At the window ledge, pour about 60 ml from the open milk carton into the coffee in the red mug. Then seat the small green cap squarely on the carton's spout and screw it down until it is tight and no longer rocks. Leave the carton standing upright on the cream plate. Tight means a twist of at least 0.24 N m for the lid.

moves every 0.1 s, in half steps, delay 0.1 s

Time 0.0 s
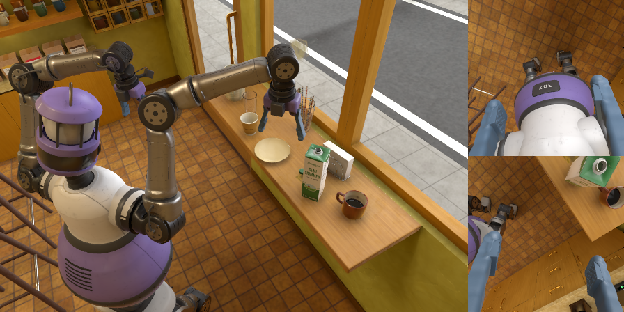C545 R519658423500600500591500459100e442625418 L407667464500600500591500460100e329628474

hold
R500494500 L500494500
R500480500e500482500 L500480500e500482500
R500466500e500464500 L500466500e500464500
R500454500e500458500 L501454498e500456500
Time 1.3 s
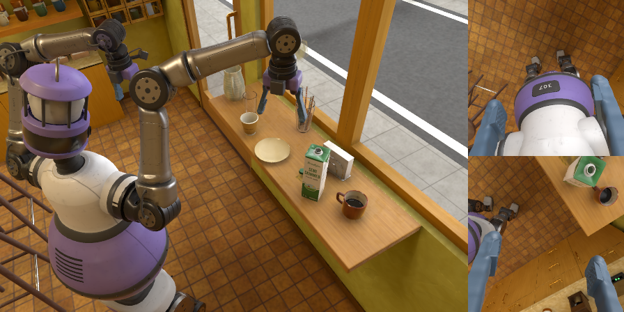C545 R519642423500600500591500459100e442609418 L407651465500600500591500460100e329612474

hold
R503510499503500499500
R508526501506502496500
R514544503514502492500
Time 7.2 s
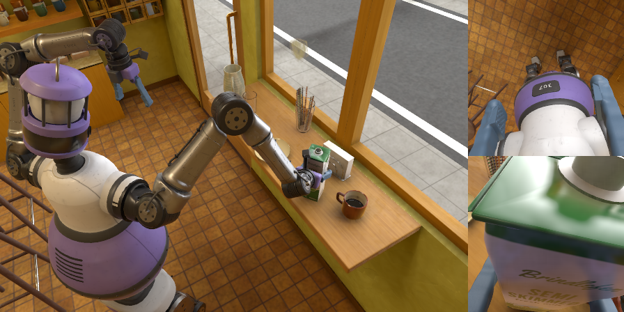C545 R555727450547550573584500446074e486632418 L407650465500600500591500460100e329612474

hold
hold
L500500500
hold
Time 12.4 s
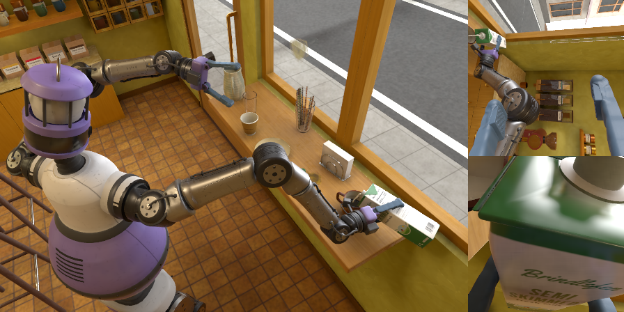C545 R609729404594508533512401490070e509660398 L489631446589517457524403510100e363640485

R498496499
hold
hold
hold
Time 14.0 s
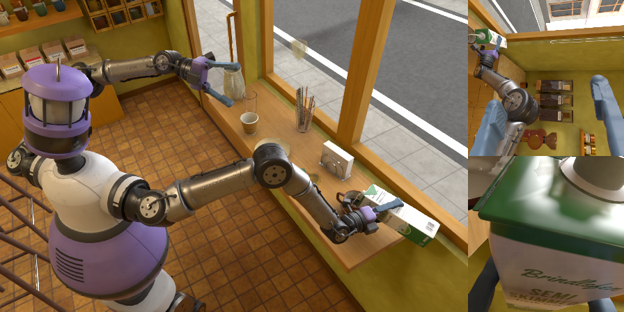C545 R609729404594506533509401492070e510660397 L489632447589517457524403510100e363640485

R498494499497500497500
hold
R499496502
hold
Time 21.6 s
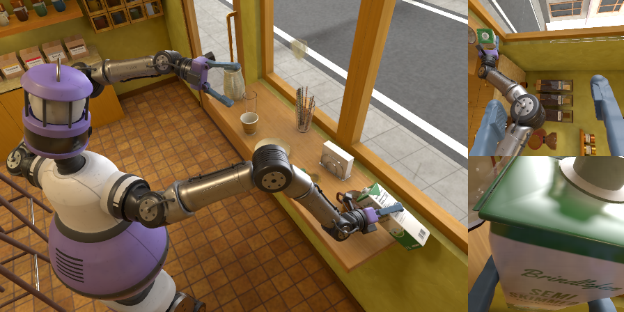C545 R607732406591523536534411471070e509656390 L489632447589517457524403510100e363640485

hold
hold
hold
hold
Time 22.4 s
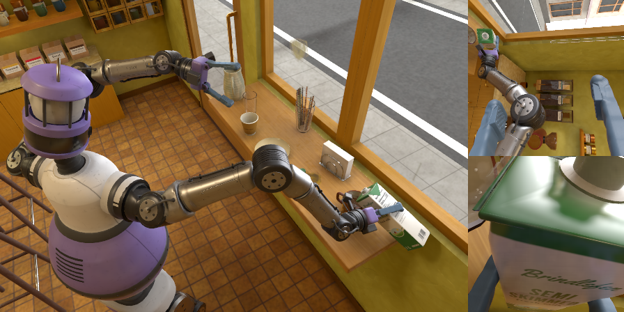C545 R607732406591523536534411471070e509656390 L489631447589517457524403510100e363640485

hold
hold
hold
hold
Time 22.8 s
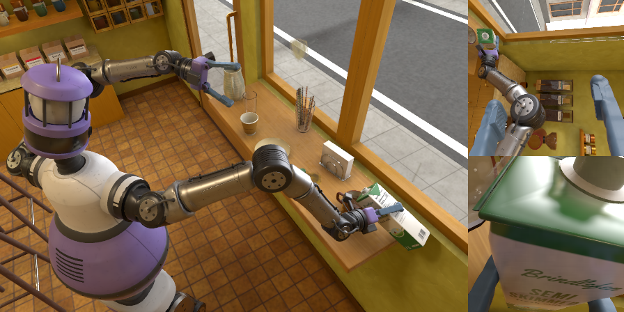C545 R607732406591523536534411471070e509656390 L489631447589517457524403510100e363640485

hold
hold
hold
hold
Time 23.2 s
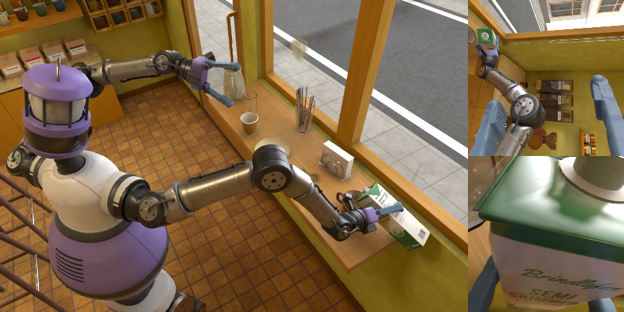C545 R607732406591523536534411471070e509656390 L489632447589517457524403510100e363640485

hold
hold
hold
hold
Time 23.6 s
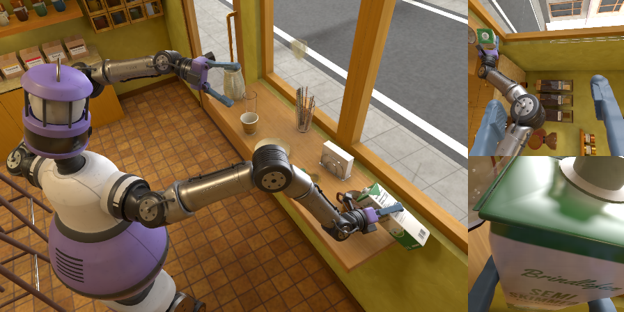C545 R607732406591523536534411471070e509656390 L489631447589517457524403510100e363640485

hold
hold
hold
hold
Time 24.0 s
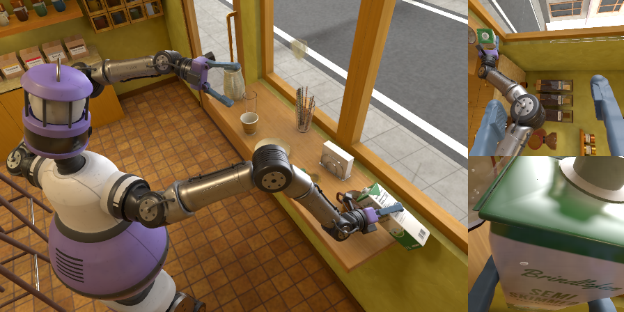C545 R607732406591523536534411471070e509656390 L489631447589517457524403510100e363640485

hold
hold
hold
hold
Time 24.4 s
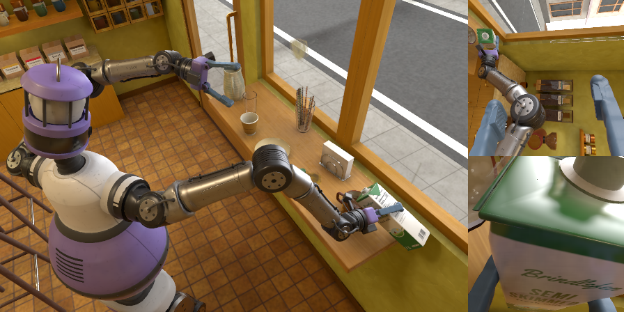C545 R607732406591523536534411471070e509656390 L489631447589517457524403510100e363640485

hold
hold
hold
hold
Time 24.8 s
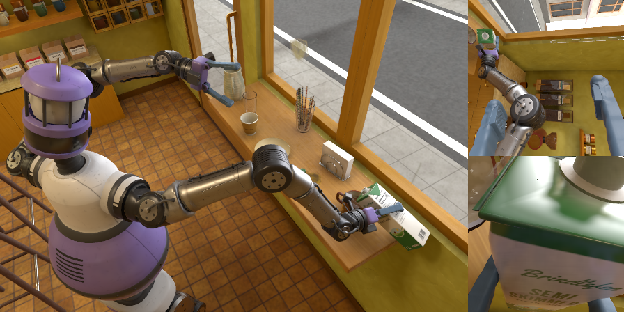C545 R607732406591523536534411471070e509656390 L489632447589517457524403510100e363640485

hold
hold
hold
hold
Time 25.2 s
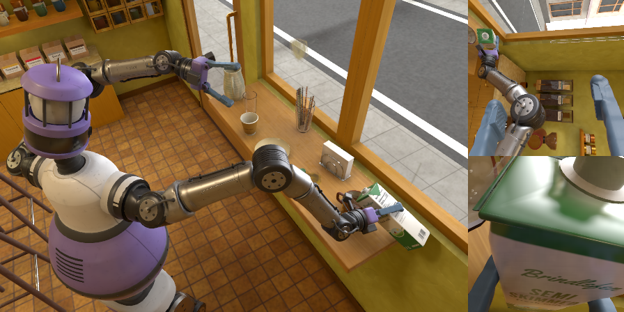C545 R607732406591523536534411471070e509656390 L489631447589517457524403510100e363640485

hold
hold
hold
R503496499491500490500
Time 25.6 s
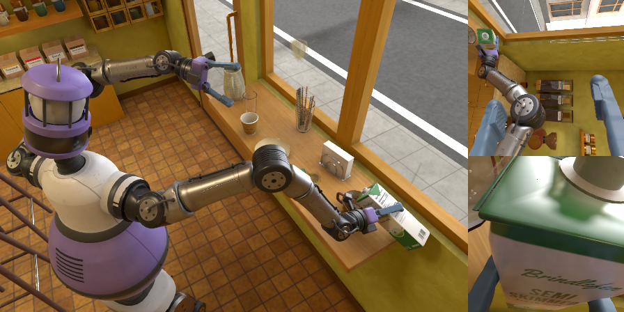C545 R607732406591523536534411471070e509656390 L489631447589517457524403510100e363640485

R504494495482500480500e505516510
R503488497481500478500
R501482496481500478500
R501478498481500478500
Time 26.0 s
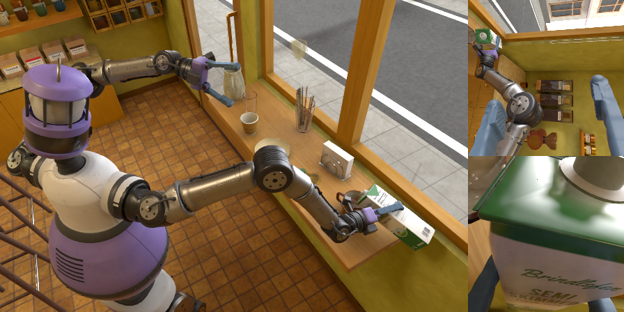C545 R608731405593515534522404481070e509658392 L489632447589518457524403510100e363640485

R501480498481500478500
R500482500486500482500
R500488500490500488500e502504501
R498492499e502502494
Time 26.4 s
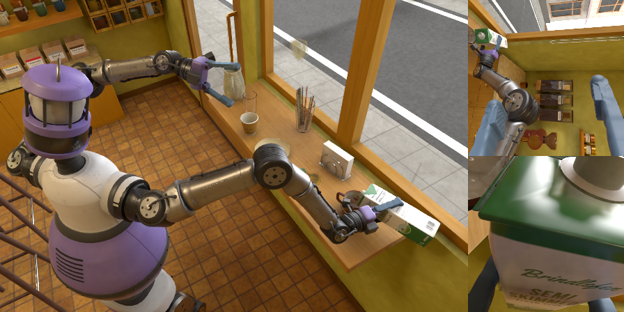C545 R609728405595504532507400494070e510660396 L489631446588517457524403510100e363640485

Re501500498
R498494499
hold
hold
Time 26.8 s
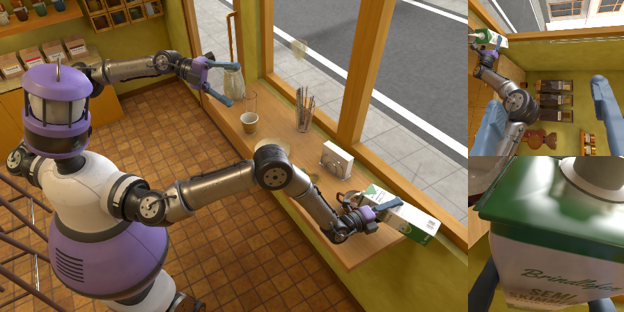C545 R609728404595504532506400495070e510660395 L489631447589517457524403510100e363640485

hold
hold
hold
hold
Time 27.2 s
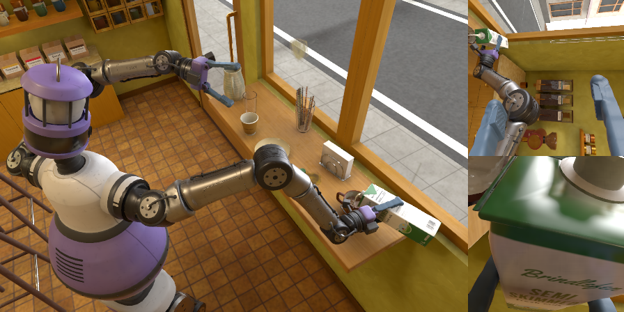C545 R609728404595504532506400494070e510660395 L489632447589517457524403510100e363640485

R498498499500500500500
R497504501506500507500
R497508501513500516500
R497512503519500522500
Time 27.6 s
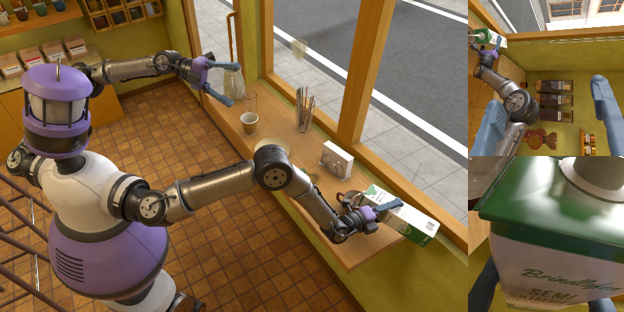C545 R609729405594509533513401489070e510659394 L489632447589517457524403510100e363640485

R495514502520500525500
R492510503521500523500
R492506503518500520500
R495500502511500511500
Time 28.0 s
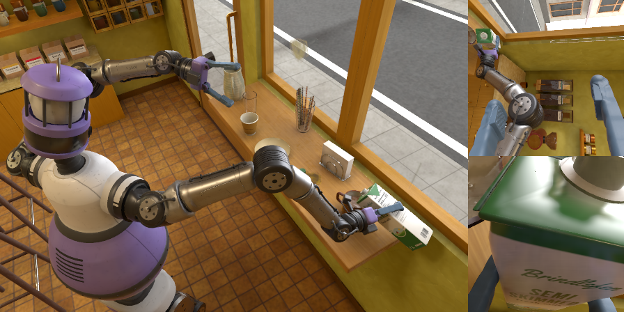C545 R607733405591521535532409473070e509657390 L489632446589517457524403510100e363640485

hold
hold
hold
hold
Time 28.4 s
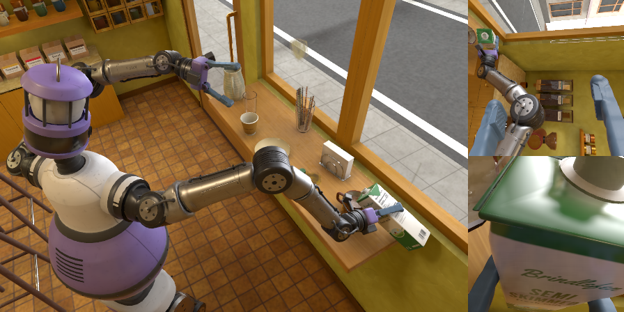C545 R607733405591522536533410471070e509656389 L489632447589517457524403510100e363640485

hold
hold
hold
hold
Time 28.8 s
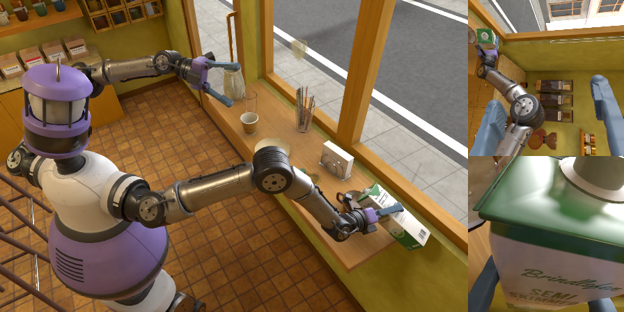C545 R607733405591522536533410471070e509656389 L489631447589517457524403510100e363640485

hold
hold
hold
hold
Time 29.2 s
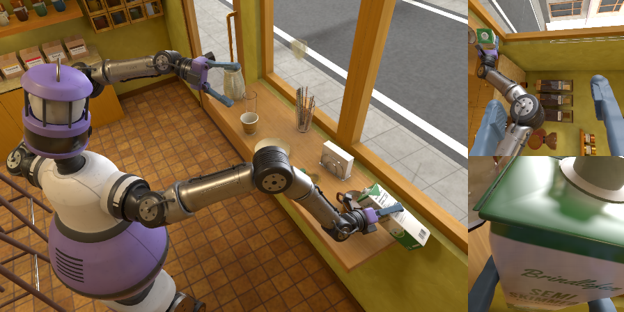C545 R607733405591522536533410471070e509656389 L489631447589517457524403510100e363640485

hold
hold
hold
hold
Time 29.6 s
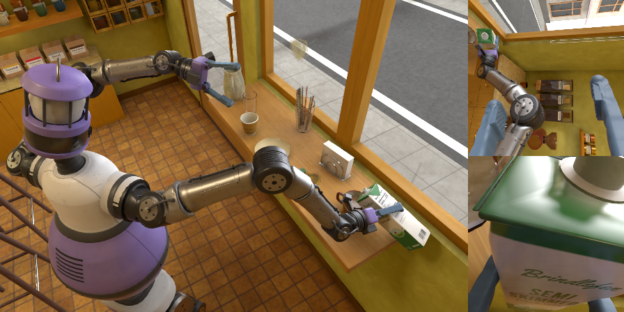C545 R607733406591522536533410471070e509656389 L489631447589517457524403510100e363640485

hold
hold
hold
hold
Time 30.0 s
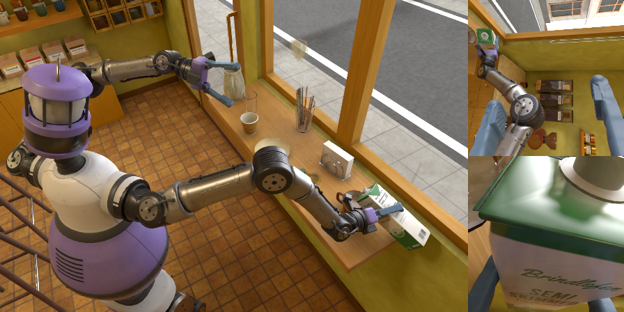C545 R607733406591522536533410471070e509656389 L489631447589517457524403510100e363640485

hold
hold
hold
hold
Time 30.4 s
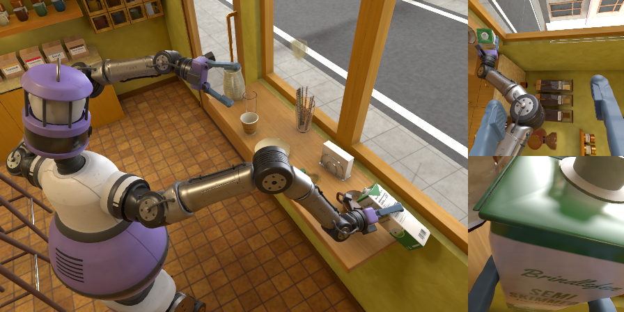C545 R607733406591522536533410471070e509656389 L489631447589517457524403510100e363640485

hold
hold
hold
hold
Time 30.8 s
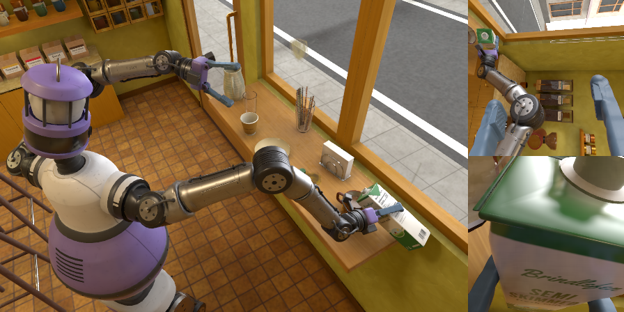C545 R607733405591522536533410471070e509656389 L489631447589517457524403510100e363640485

hold
hold
hold
hold
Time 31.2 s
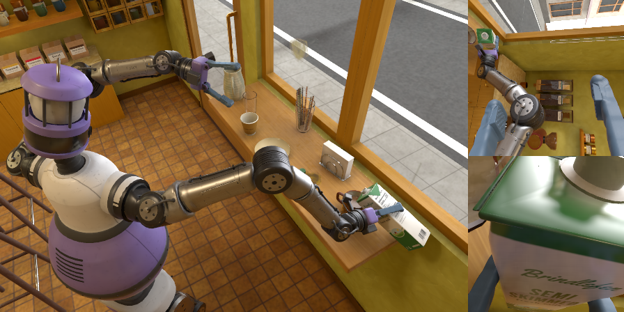C545 R607733405591522536533410471070e509656389 L489631447589517457524403510100e363640485

hold
hold
hold
hold
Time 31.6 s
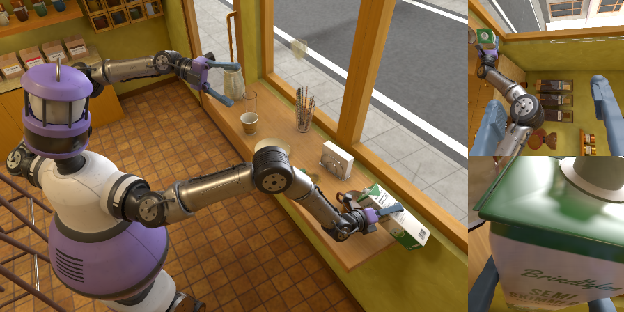C545 R607733405591522536533410471070e509656389 L489631447589517457524403510100e363640485

hold
hold
hold
hold
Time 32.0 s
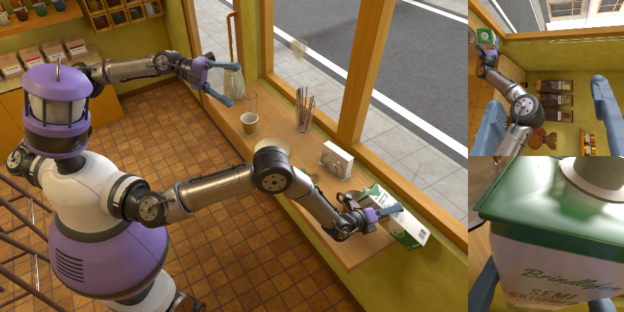C545 R607733405591522536533410471070e509656389 L489631447589517457524403510100e363640485

hold
hold
hold
hold
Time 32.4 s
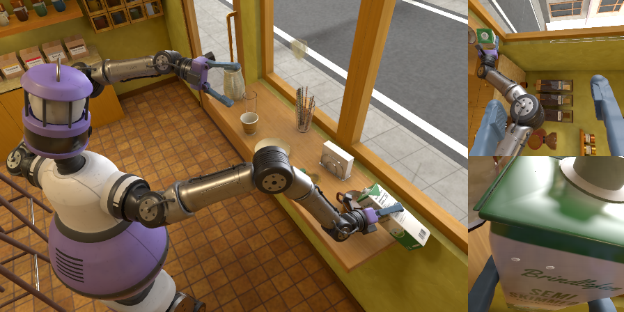C545 R607733405591522536533410471070e509656389 L489631447589517457524403510100e363640485

hold
hold
hold
hold
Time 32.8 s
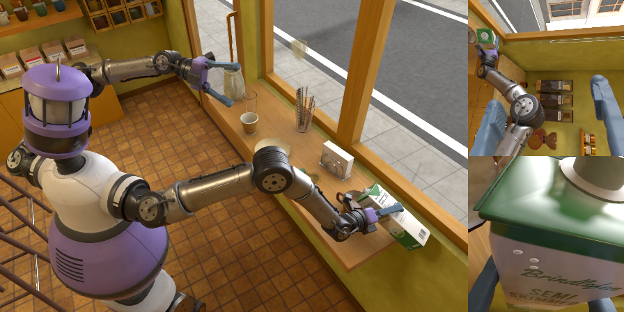C545 R607733406591522536533410471070e509656389 L489631447589517457524403510100e363640485

hold
hold
hold
hold
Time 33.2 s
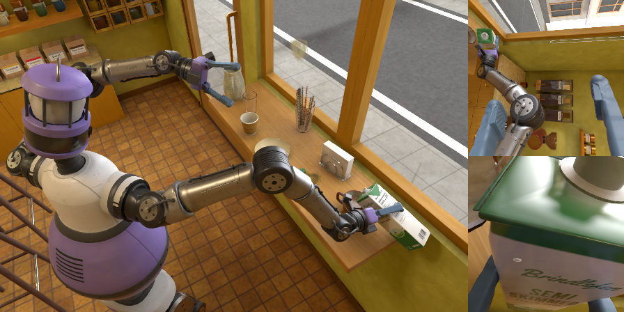C545 R607733405591522536533410471070e509656389 L489631447589517457524403510100e363640485

hold
hold
hold
hold
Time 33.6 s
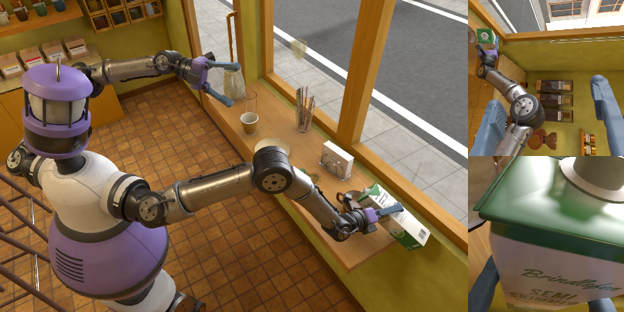C545 R607733405591522536533410471070e509656389 L489631447589517457524403510100e363640485

hold
hold
hold
hold
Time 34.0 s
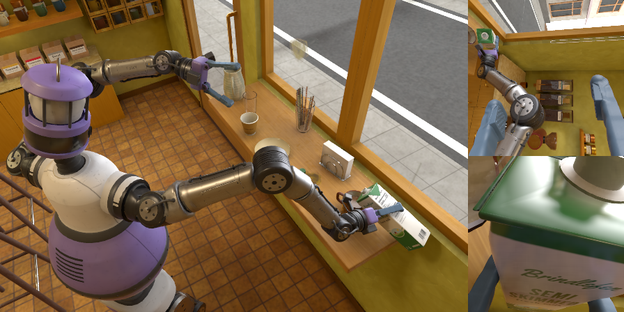C545 R607733405591522536533410471070e509656389 L489631447589517457524403510100e363640485

hold
hold
hold
hold
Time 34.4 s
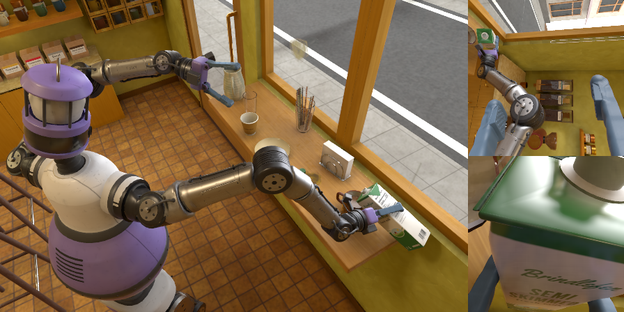C545 R607733405591522536533410471070e509656389 L489631447589517457524403510100e363640485

hold
hold
hold
hold
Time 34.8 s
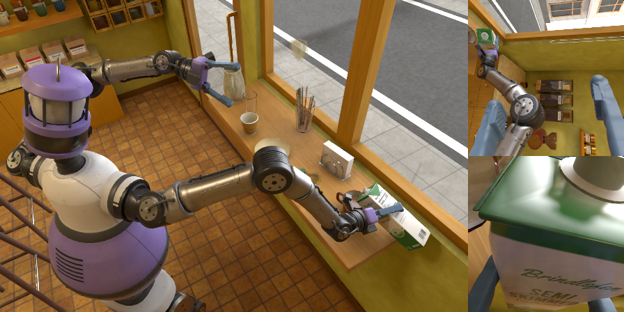C545 R607733405591522536533410471070e509656389 L489631447589517457524403510100e363640485

hold
hold
R494488498 L483500504
R489478496 L468502511
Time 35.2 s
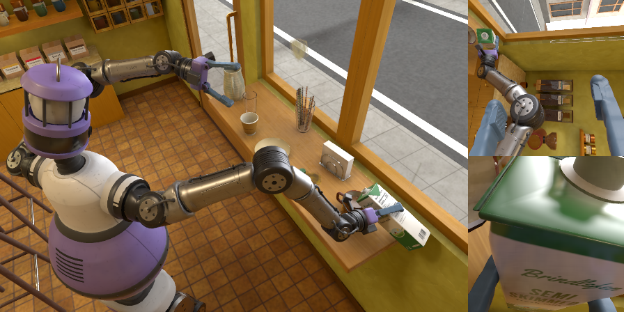C545 R607732405591522536533410471070e509656389 L488632447589518457524403510100e362640486

R479458494498498499500 L445502520
R469442491501496503500e477444493 L426502525e429480540
R458426497506494507500 L410502530
R448418508511490511500 L402504531
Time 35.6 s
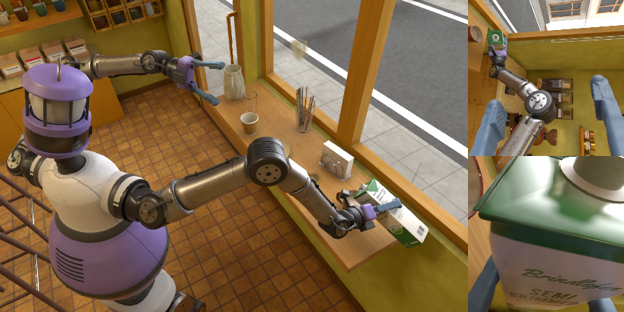C545 R601722404589524539537412470070e504644388 L473632452589517457523403510100e347636495

R442424536512488513500 L399506534
R441438559511488515500e450436524 L401506535
R442446574511488515500e449446549 L401508535
R442452581511486517500e450454554 L401508535
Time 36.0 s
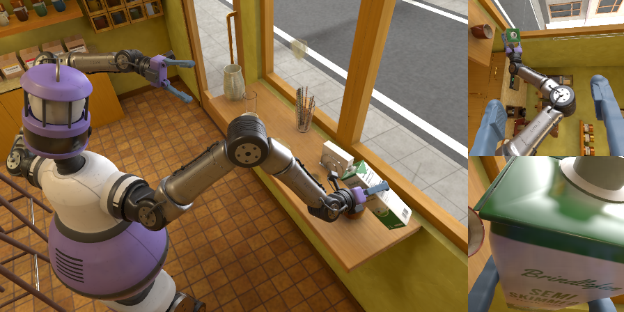C545 R590709413583530548549420466070e495631390 L454634459589517457523403510100e331637502

R441454582511486517500e447462561 L401506535
R440456580509486516500e445468567 L402504533
R439460582509486516500e445474565 L402504533
R438462584511488517500e447476550 L404506534
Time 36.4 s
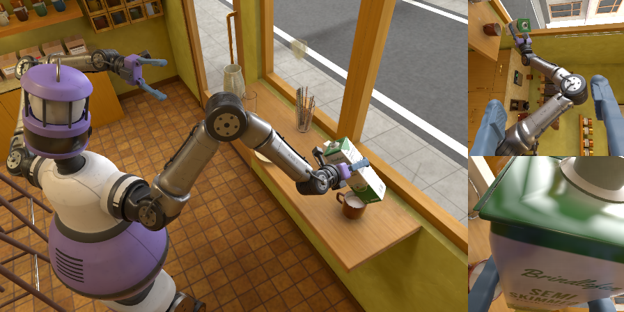C545 R575699433571537560565433465070e480621406 L429635468589517457523403510100e303643508

R438470584510488519500e448482547 L411506532
R436476583508486518500e450490547 L421504528
R438484585508486518500e453498555 L444502519
R438494585508488518500e460498545 L465502512
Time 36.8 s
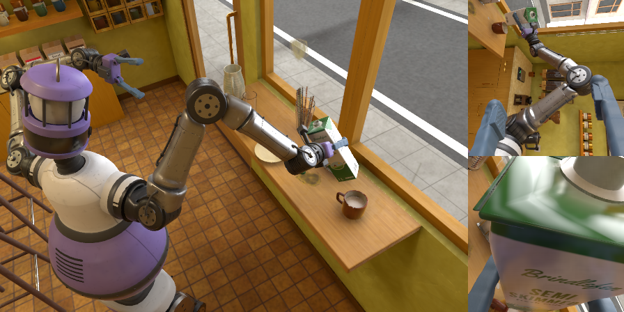C545 R561694452558542570578447467070e469618417 L412637474589517457523403510100e288651508

R436504585506488517500e465504542 L483502506
R436510583508488518500e466514549
R439516582507486520500e468524561
R440524580506486519500e469532565
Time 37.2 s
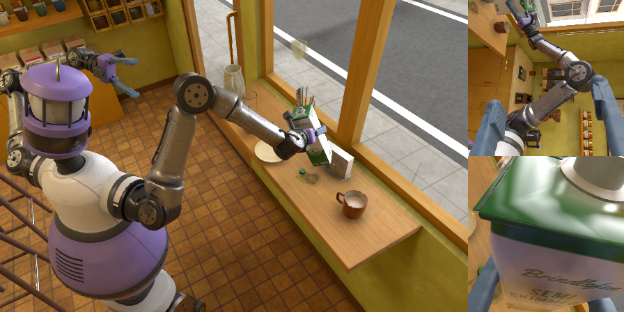C545 R547697471544546577588462473070e461620428 L410637475589517457524403510100e286652508

R440532580506488519500e467542571
R439536577506488519500e463556576
R439538575504488519500e468556567
R442538574504488519500e472554556 L498498499
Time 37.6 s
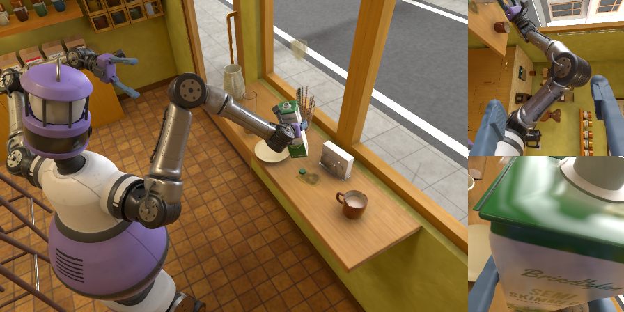C545 R534706489528549583596478481070e453631444 L410637475589517457524403510100e286652508

R442540574503488520500e483544540
R443542572503488520500e495532526
R451542561504490519500e500532522
R463542546503492516500e498546529
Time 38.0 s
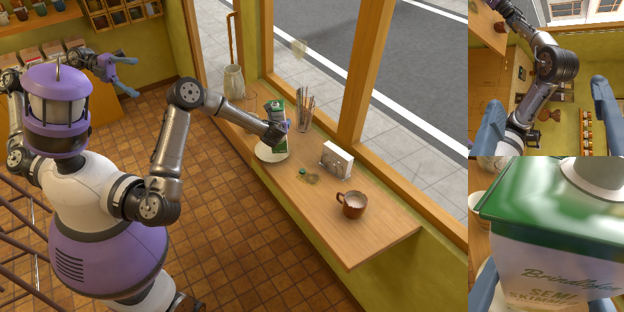C545 R522716505512549586599494489070e451640451 L410637475589517457524403510100e286652508

R477542526500494511500e504544523
R491538507500496506500e515530512
R499522497
R500508496
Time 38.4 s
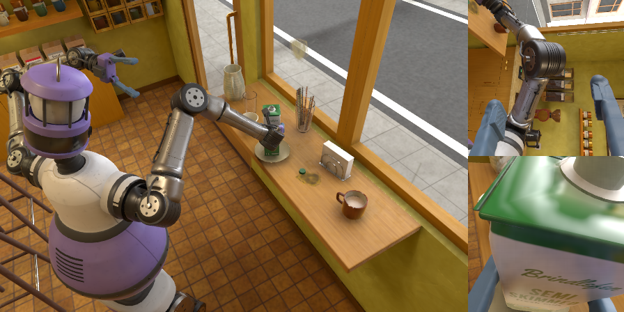C545 R519725509506549587600500493070e452647455 L410637475589517457524403510100e286652508

R499502497
R498502499499498502500
hold
hold
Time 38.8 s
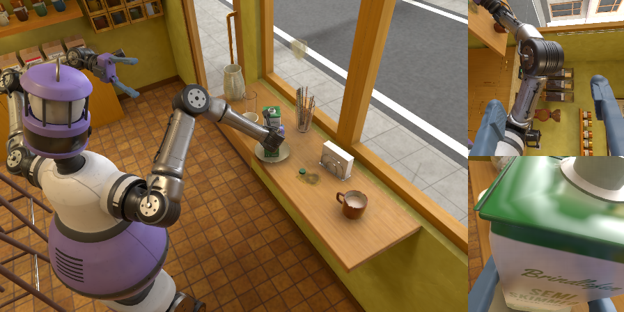C545 R519726509505550587600501494070e453648455 L410637475589517457524403510100e286652508

hold
hold
hold
hold
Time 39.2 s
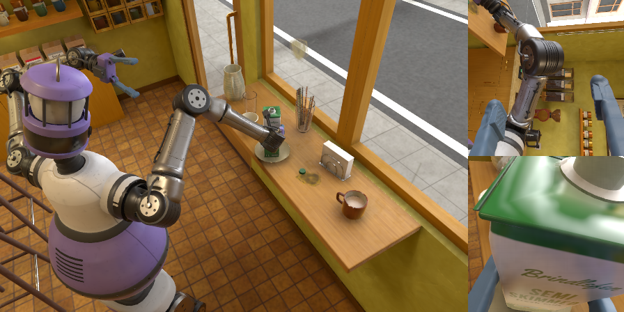C545 R519726509505550587600501493070e453648455 L410637475589517457524403510100e286652508

L501500498
hold
hold
hold
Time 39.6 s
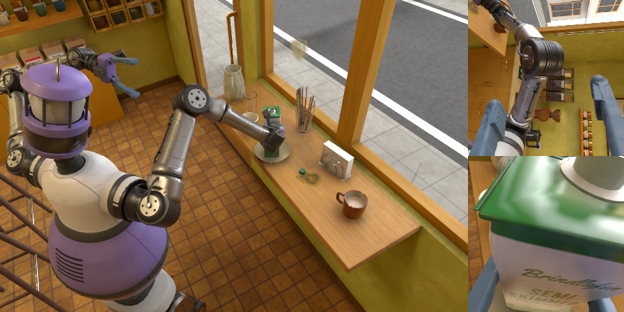C545 R519726509505550587600501493070e453648455 L410637475589517457524403510100e286652508

R501500498502500501522
hold
hold
hold
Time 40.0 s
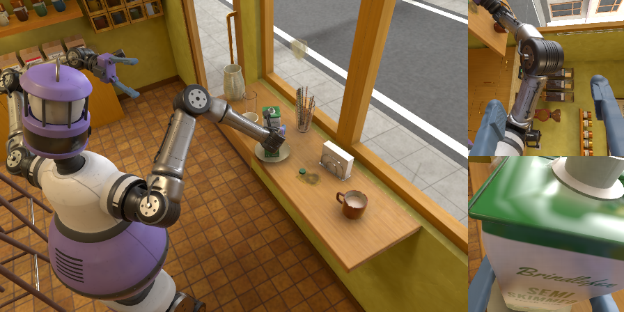C545 R519726509505549587600501493092e454648455 L410637474589517457524403510100e286652508

hold
hold
hold
hold
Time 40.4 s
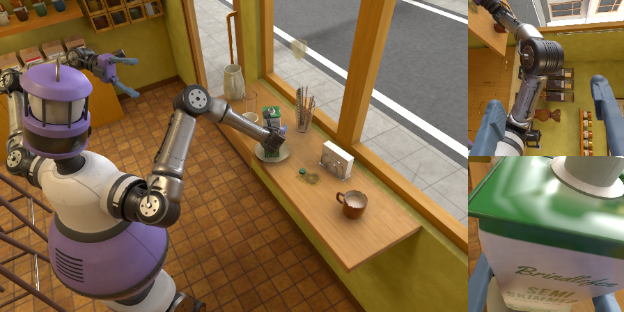C545 R519726509505549587600501493092e454648455 L410637474589517457524403510100e286652508

R498496495
R497490484
R498482467496500499500
R498474450491498496500
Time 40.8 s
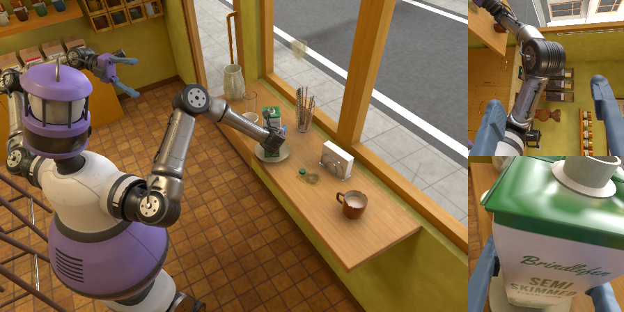C545 R518724505506550586600501493092e453646454 L410637475589517457524403510100e286652508

R499472446484494492500
R503480448476490489500
R512490451471488487500
R521502455468488488500
